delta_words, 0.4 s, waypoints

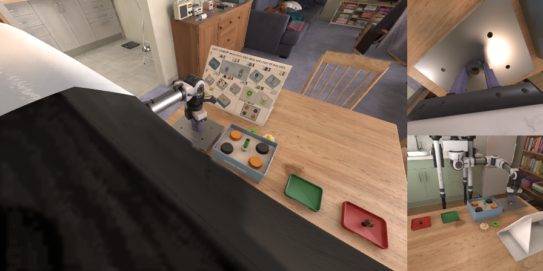R -36 539 495, 0 100 0, 56 0 -83, 37. Base. Camera 591, 0 78 63, 100 0 0

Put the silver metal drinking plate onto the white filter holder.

R right 13 up 70 near 9 tipaway 0 close 37 B500500500
